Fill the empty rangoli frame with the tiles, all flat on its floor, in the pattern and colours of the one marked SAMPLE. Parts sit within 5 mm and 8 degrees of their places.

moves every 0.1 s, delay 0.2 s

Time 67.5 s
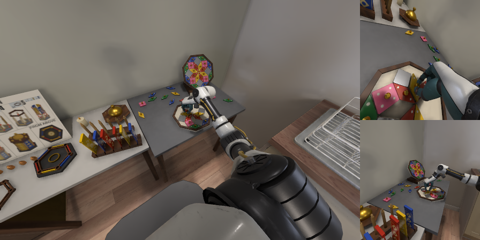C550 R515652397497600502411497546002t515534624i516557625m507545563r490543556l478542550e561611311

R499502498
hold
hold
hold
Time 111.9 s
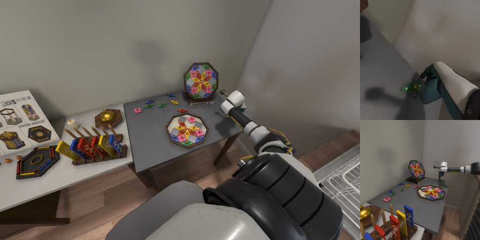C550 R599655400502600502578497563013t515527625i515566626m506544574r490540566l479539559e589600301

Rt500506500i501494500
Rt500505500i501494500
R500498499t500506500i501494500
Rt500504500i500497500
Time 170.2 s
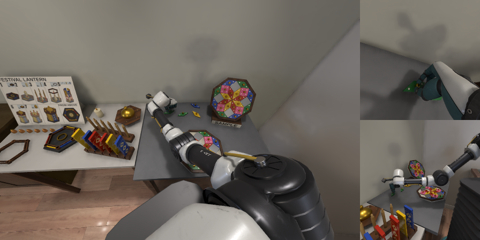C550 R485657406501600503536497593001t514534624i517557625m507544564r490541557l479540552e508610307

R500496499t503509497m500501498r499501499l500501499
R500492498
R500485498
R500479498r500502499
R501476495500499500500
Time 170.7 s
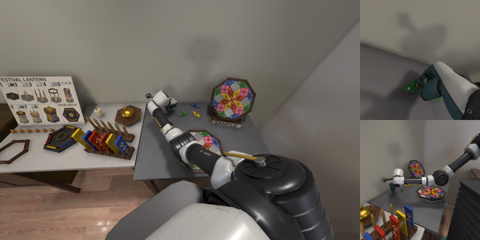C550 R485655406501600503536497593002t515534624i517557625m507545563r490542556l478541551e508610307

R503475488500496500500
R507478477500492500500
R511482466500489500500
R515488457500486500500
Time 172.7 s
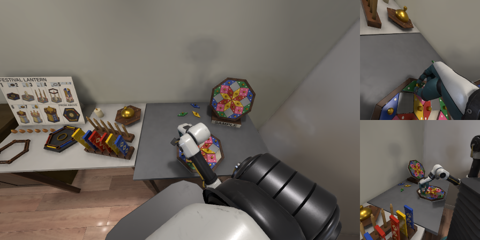C550 R508650341499600503458497591002t515534624i517557625m507545563r490543556l478541551e555633254

R499499500
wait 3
R498499500
R498499501
hold
R499499500
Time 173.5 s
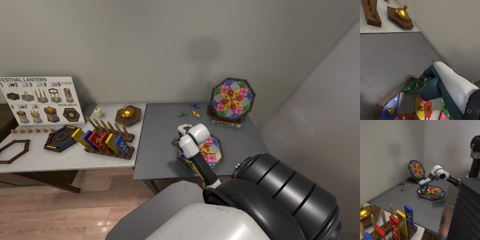C550 R508650341499600503458497591002t515534624i517557625m507545563r490543556l478541551e555633254

hold
hold
R499501500501498500500
R499503500501496500500
R499505500500496500500
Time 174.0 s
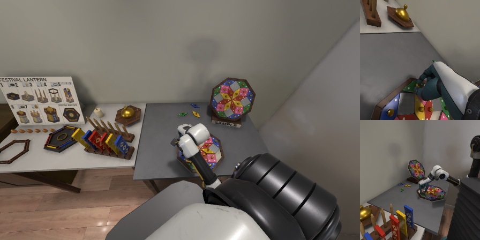C550 R508650342499600503457497590002t515534624i517557625m507545563r490543556l478541551e555633254

R499507499
R499507499
R499506499
R499503500
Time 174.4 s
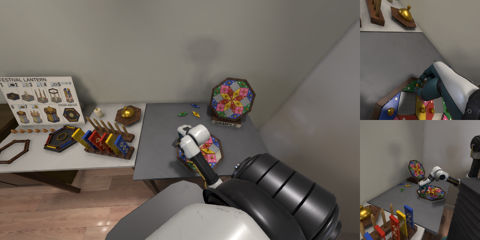C550 R508654342498600503454497589002t515534624i517557625m507545563r490543556l478541551e557633254

hold
hold
hold
Rt501505499i500496499
R499499499t500501500i500499500
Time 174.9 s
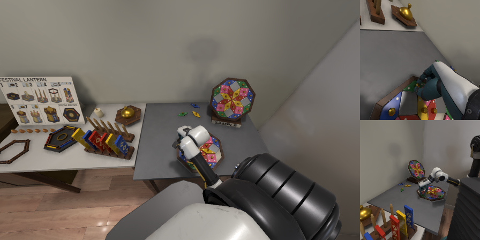C550 R508655342498600503454497589002t515534624i517557625m507545563r490543556l478541551e557633254

Rt500498500i500502500
Rt500496500i500504500
R499496500t500490500i499511500m500500502r500499502l500499501
R499492500i499511500m500497504r500496503l501497503
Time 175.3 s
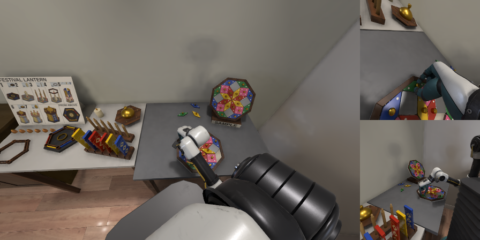C550 R508655342498600503454497589007t515531624i516560626m507545563r490543556l478541551e557633253

R499486500t500495500i499507500m500500505r500499505l501498505
R499482500m500500506r500499504
R501482507500503500500m500500506r500501505l500500502
R505485515500506500500m500500502l500500502
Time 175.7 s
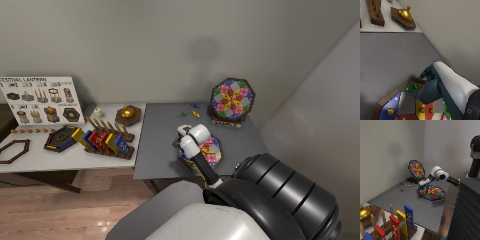C550 R508650342498600503454497589018t515524624i515569626m507544568r490541561l479539555e557633255

R509490525500510500500m499500502r500500503
R512493533500513500500m499500502r500500502l501500502
R515495541500516499500m500500502
R517497545500518499500m500500502r500499501l500500502
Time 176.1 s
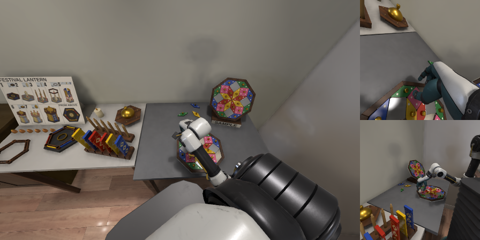C550 R511646351498600503465497594017t515524624i515570626m506544572r490541565l479539558e561631266

R517498547500519500500m500500502r500499501
R517499547501519500500l500500501
R518498547501520500500
R518498546501519500500
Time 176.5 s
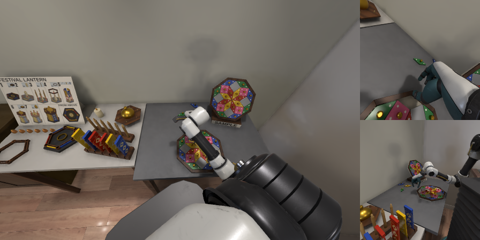C550 R518646369499600503490497599017t515524624i515570626m506543574r490540566l478539559e561628281

R518498546501519499500
R518498547501519499500
R517498547500519500500
R517498546500519500500
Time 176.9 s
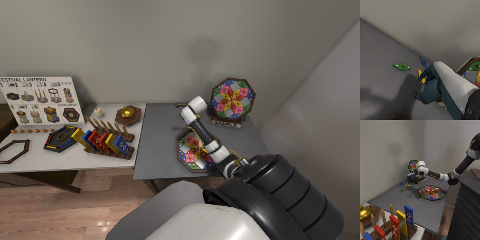C550 R526646389500600503517497598017t515524624i515570626m506543574r490540566l479539559e555624294

R517498546501519499500
R517499545501519499500
R516502542501517500500
R514507538501515500500
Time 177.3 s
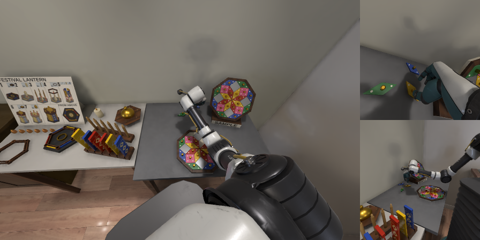C550 R533646408501600503542497590017t515524624i515570626m506543574r490540566l479539559e545616308

R511516529501512499500
R507520520500509499500
R503515509
R500505502501501500500
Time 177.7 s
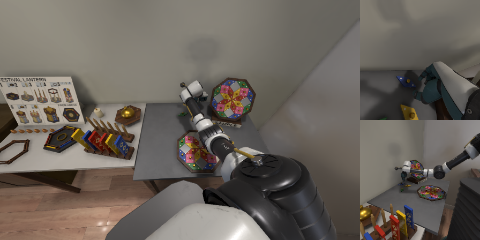C550 R538652421502600502558497581017t515524624i515570626m506543574r490540566l479539559e536607319

hold
hold
hold
hold
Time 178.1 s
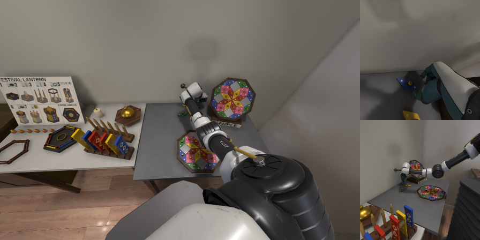C550 R538653422502600503559497581017t515524624i515570626m506543574r490540566l479539559e535606320

hold
R500498497
hold
hold
hold
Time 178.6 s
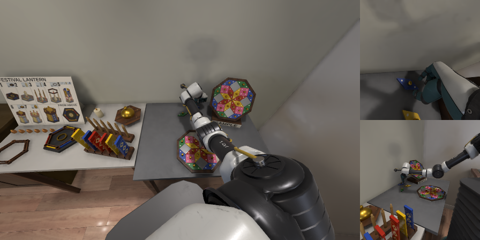C550 R538653421502600503559497581017t515524624i515570626m506543574r490540566l479539559e535607319

R497484500
R495474502
R493478505
R492496505
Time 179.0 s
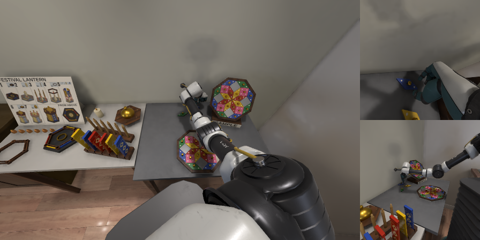C550 R537649422502600503559497581017t515524624i515570626m506543574r490540566l479539559e535606320

R491511505
R493519504
R497514501
hold
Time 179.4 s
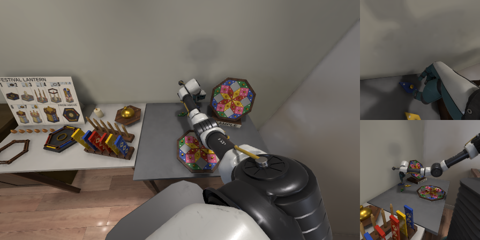C550 R534653424502600502559497581017t515524624i515570626m506543574r490540566l479539560e531602322

hold
R500497498
hold
hold
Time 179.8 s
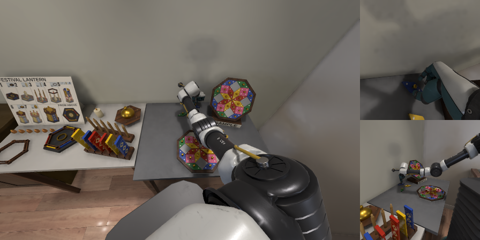C550 R534653424502600503559497581017t515524624i515570626m506543574r490540566l479539559e530602322

R499502499t500505500i500494500
R500506499
R500508498t500505500i500494500
R500507498t500504500i500493500
Rt500504500i501494500
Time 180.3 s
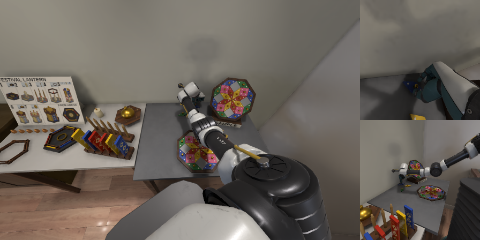C550 R534656425502600503559497581010t515529624i515564626m506543574r490540566l479539560e530601323

Rt500504500i501493500
R500498498t500504500i501493500
R500498498t500502500
Rt500504499i500494498m500500499
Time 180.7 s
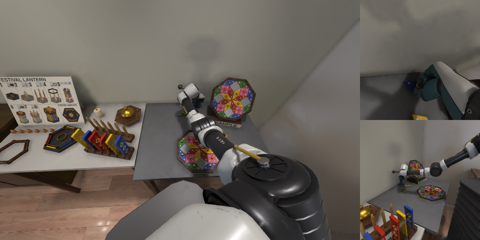C550 R534657425502600503559497581003t515532625i516557627m506543574r490540566l479539559e529601323

Rt500509497i501491496m500500497r500500497l501500498
Rt501510497
Rt501512497i502490497m500500497r500500497l501501497
Rt501511497m500500497r500500497l501500497
